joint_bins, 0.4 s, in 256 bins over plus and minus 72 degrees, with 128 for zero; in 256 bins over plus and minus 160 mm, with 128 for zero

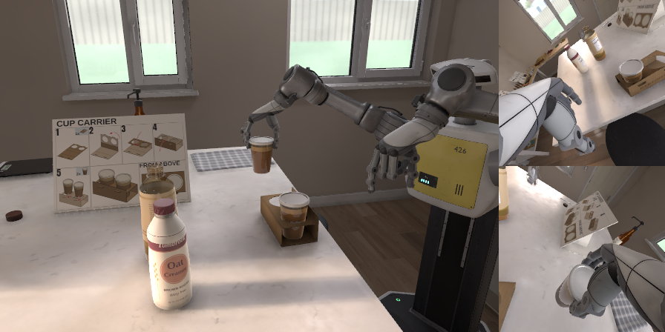R joints 107 84 -84 122 81 -100 105, 591 -368 183, 0 1 -100, 66 -75 0, 68, tips 12 8 134, 25 91 135, 6 95 135, -12 90 132. L joints 103 66 -67 118 87 -78 62, 609 118 217, 0 0 -100, -95 30 0, 53, tips 11 -3 134, 16 -98 136, 7 -47 80, -11 -44 71. Torso joints 584. Base. Camera 1289 545 540, -54 -76 -35, -81 58 -1

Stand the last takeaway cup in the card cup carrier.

134 115 131 122 132 133 117 132 128 128 128 128 128 128 128 128 128 128 128 128 128 128 128 128 128 128 128 130 128 128 128 128 128 128 128 128 128 128 128 128 128 128 128 128
